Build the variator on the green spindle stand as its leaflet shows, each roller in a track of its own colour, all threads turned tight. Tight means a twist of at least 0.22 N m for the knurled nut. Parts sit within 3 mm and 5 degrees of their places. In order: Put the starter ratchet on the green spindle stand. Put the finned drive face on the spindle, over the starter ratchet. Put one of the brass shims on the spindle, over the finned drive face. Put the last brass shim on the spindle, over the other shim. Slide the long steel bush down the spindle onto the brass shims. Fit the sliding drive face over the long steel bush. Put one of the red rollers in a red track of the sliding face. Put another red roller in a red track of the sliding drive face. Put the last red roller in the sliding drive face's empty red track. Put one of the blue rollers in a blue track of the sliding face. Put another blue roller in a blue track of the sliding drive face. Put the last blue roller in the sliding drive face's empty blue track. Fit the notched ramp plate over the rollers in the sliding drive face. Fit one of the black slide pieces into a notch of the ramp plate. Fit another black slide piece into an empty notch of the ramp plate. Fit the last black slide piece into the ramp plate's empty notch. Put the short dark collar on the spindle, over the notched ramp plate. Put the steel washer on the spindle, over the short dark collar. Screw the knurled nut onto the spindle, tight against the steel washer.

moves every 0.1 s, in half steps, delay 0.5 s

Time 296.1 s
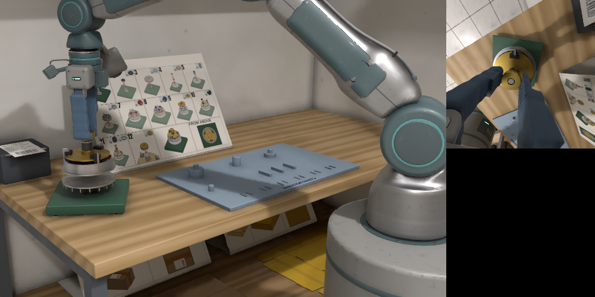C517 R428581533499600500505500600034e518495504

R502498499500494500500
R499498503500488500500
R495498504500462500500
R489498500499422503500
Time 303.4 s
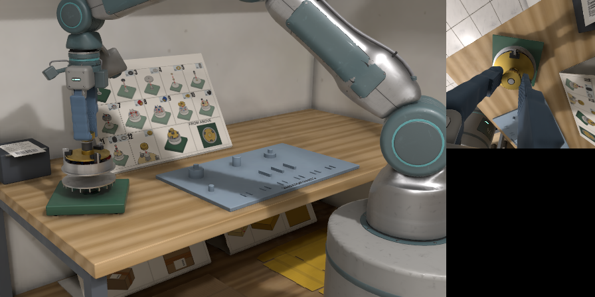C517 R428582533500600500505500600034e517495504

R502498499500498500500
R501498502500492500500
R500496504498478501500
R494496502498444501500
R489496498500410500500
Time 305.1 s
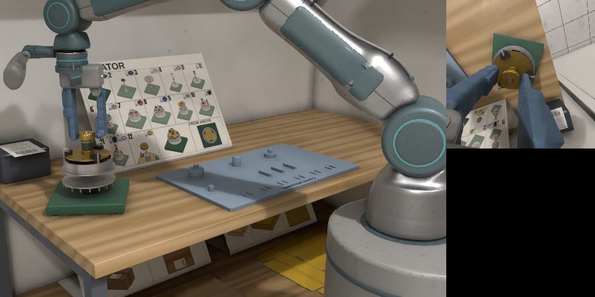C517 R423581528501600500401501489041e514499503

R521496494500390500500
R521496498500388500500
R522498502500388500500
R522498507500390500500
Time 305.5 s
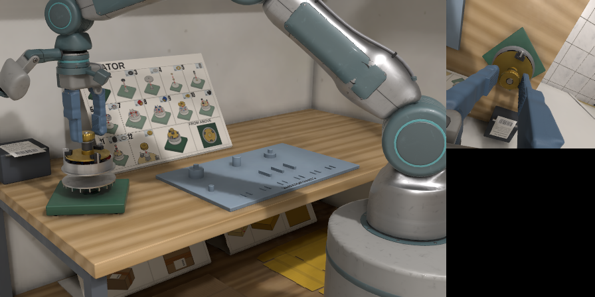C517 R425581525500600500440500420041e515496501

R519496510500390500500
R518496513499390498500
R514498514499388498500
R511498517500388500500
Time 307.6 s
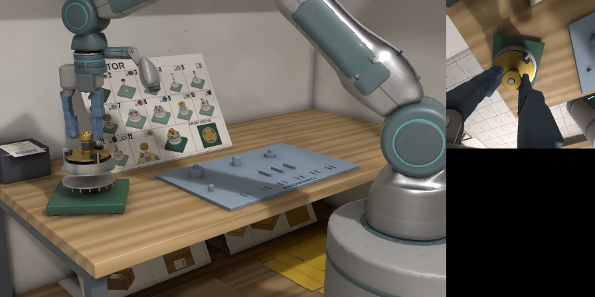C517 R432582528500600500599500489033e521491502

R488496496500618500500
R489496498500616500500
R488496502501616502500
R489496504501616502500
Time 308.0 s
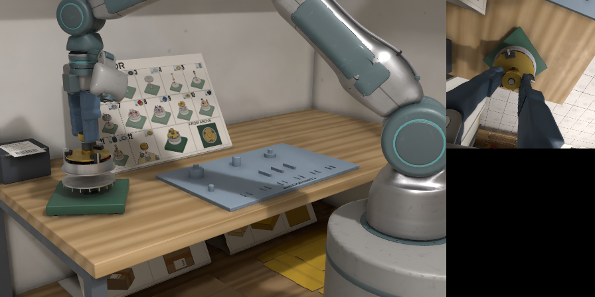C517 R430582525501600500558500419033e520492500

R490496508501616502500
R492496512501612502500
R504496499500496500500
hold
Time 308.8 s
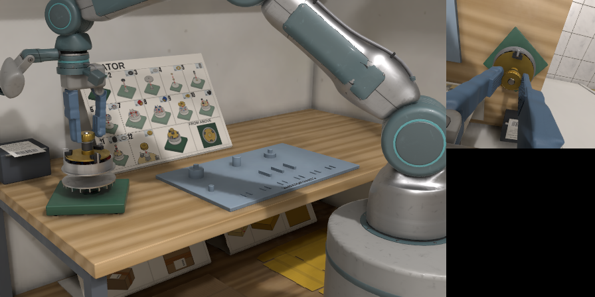C517 R425582526501600499417500444033e515497502

R498498505500552500500
R500498504500544500500
R501498502
hold
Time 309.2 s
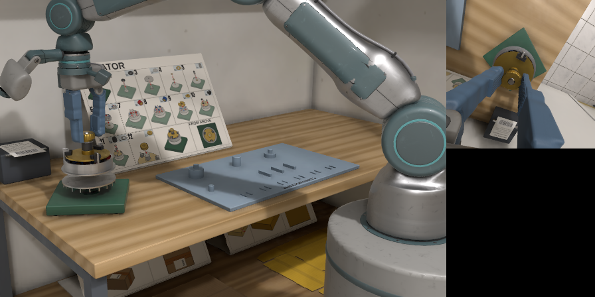C517 R425582526500600500433500426033e515496501

hold
R502498499503502501510
hold
R502498499500502500500
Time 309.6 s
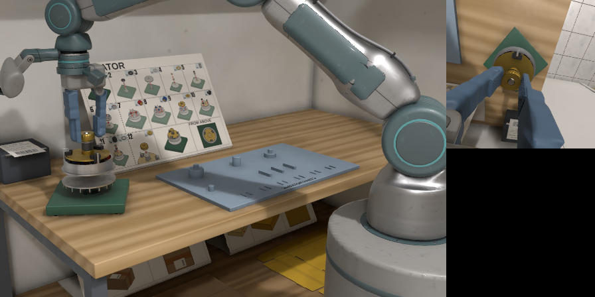C517 R425582526501600499417500444033e515497502

hold
hold
R504496500
hold
hold
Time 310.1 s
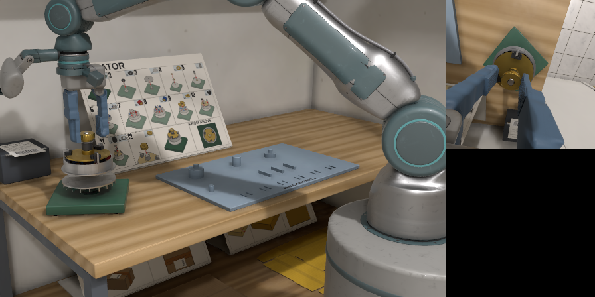C517 R424582526500600500417500445043e515497501

R502478499
R501456497500500500504
R510426494
R527408492500500500521
R560406483
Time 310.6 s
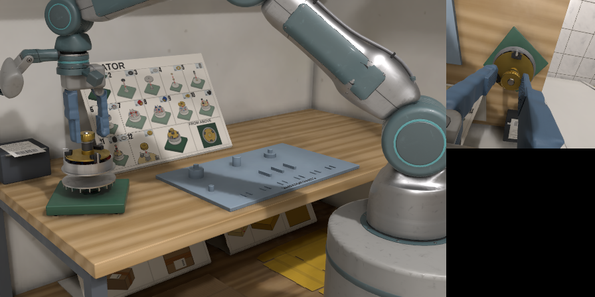C517 R425582526500600500416500445043e515497501

R589420475500500500521
R604436469
R602450470500500500512
R583464477
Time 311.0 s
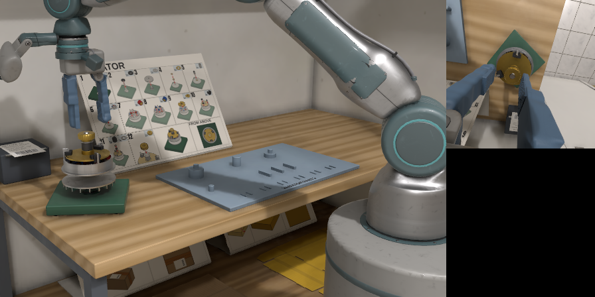C517 R425571526500600500416500445052e516495501

R558474484
R531488492
hold
R504498499
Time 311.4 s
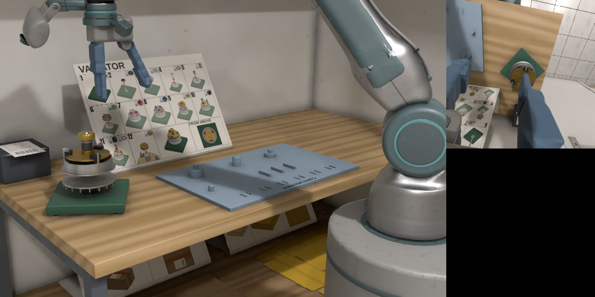C517 R443556520500600500416500445087e532480496

hold
hold
hold
hold
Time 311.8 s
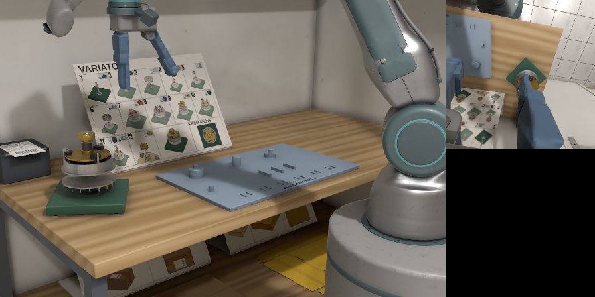C517 R453552518500600500416500445090e545473493

hold
hold
hold
hold
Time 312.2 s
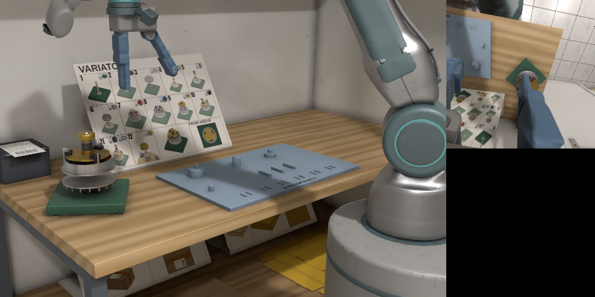C517 R453552518500600500416500445090e544473493

hold
hold
hold
hold
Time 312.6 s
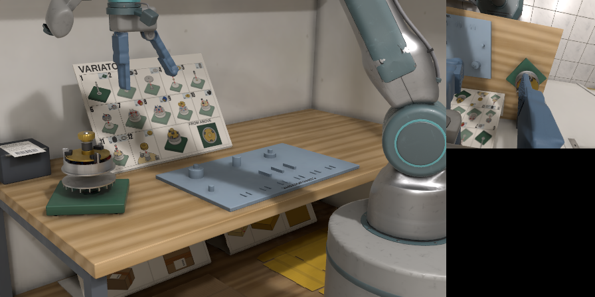C517 R453552518500600500416500445090e544473493

done
